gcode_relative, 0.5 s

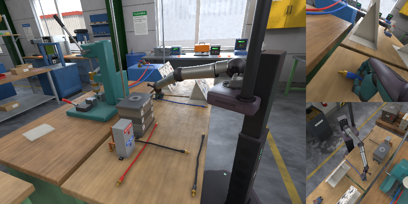R 799 -68 -3, 26 8 -96, 29 -96 -1, 0, tips 18 35 106, 19 55 108, 6 44 67, -10 40 60, -21 39 54. Base. Camera -277 968 664, 67 -61 -42, -69 -72 -6

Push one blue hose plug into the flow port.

G91 G1 X-28.7 Y32.5 Z89.1 A4.5 B-0.2 C-1.3 S0.0
M100 (thumb) -0.3 -1.8 1.2
M100 (index) -0.3 1.2 1.3
M100 (middle) 0.1 1.1 -3.3
M100 (ring) -0.4 1.2 -2.4
M100 (little) -0.3 1.1 -2.3
